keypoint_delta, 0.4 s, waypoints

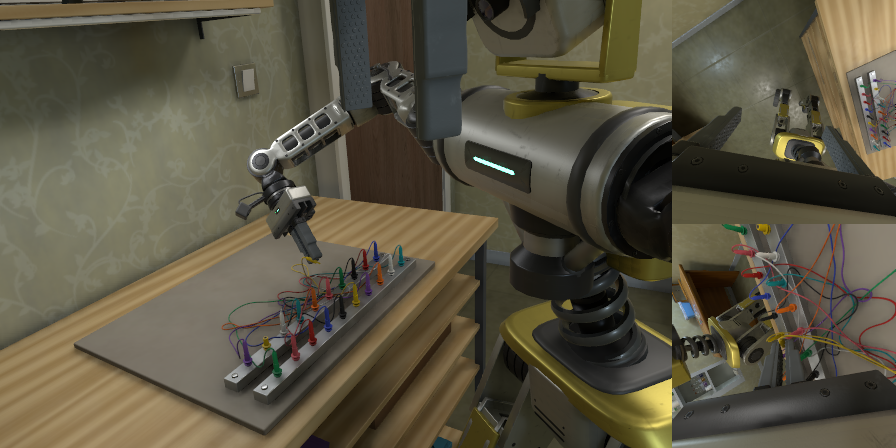R -81 398 890, 41 71 -58, -51 70 49, 6. L 27 44 308, 0 100 0, -29 0 96, 110. Base. Camera 1312, -3 36 93, 100 10 0

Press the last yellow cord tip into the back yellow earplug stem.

R463509408477506491467484465
